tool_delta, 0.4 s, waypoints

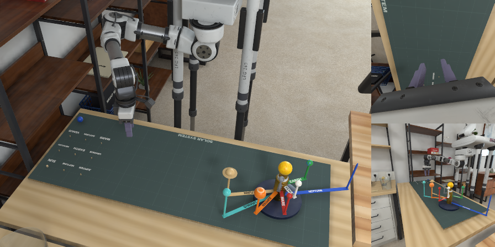R -196 921 1006, 0 100 0, 1 0 -100, 39. Base. Camera 1086, 0 66 75, 100 0 0

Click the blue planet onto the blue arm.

R390401540500499517500 B500500500
